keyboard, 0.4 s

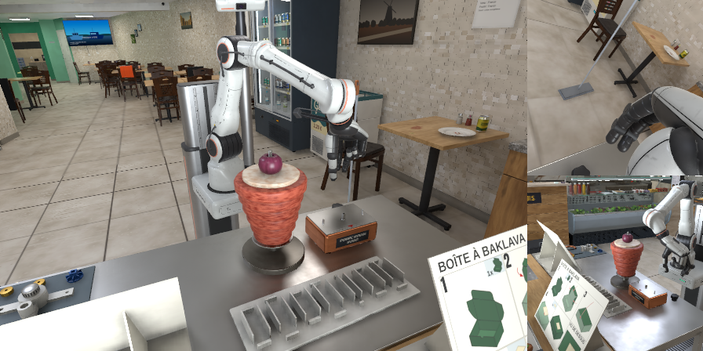R 226 401 932, -1 100 -1, 49 1 87, 60, tips 21 26 176, 34 107 178, 9 107 178, -14 57 94, -30 55 85. Camera 571, -2 40 91, 100 4 0

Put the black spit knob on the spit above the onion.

> d12 f36 w9 q5
